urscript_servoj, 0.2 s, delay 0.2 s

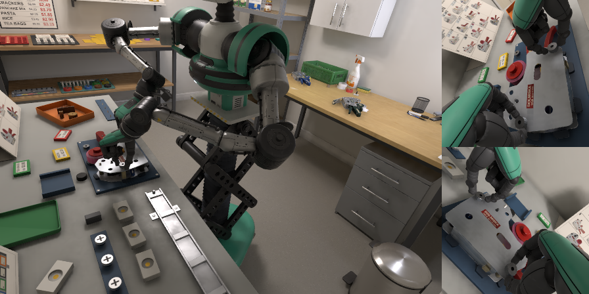R joints 90 33 -108 129 35 -81 96, 376 -15 55, 3 -5 -100, 98 17 2, 10, tips 15 30 124, 16 65 125, 7 45 62, -10 42 56, -22 42 51. L joints 36 49 -41 114 65 -67 -18, 450 130 56, 5 6 -100, -48 87 3, 10, tips 16 -30 124, 15 -64 125, 6 -45 62, -10 -43 56, -22 -42 51. Torso joints 300. Base. Camera 632 815 537, -54 -67 -51, -81 58 10
servoj([1.5692, 0.5767, -1.8902, 2.2523, 0.6169, -1.4091, 1.6681]) # right
rq_move(228) # right
set_thumb([0.015, 0.030, 0.124]) # right
set_index([0.016, 0.065, 0.125]) # right
set_middle([0.007, 0.045, 0.062]) # right
set_ring([-0.010, 0.042, 0.056]) # right
set_little([-0.022, 0.042, 0.051]) # right
servoj([0.6347, 0.8632, -0.7098, 1.9907, 1.1375, -1.1744, -0.3058]) # left
rq_move(230) # left
set_thumb([0.016, -0.030, 0.124]) # left
set_index([0.015, -0.064, 0.125]) # left
set_middle([0.006, -0.045, 0.062]) # left
set_ring([-0.010, -0.043, 0.056]) # left
set_little([-0.022, -0.042, 0.051]) # left
set_torso([0.300])
set_base([0.000, 0.000, 0.0000])

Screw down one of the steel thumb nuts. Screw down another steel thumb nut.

rq_move(204) # right
set_thumb([0.015, 0.023, 0.125]) # right
set_index([0.015, 0.070, 0.125]) # right
set_middle([0.006, 0.044, 0.070]) # right
set_ring([-0.010, 0.040, 0.062]) # right
set_little([-0.021, 0.040, 0.056]) # right
rq_move(201) # left
set_thumb([0.016, -0.022, 0.124]) # left
set_index([0.015, -0.071, 0.125]) # left
set_middle([0.006, -0.043, 0.071]) # left
set_ring([-0.010, -0.041, 0.061]) # left
set_little([-0.021, -0.040, 0.055]) # left
set_base([0.000, 0.000, 0.0001])
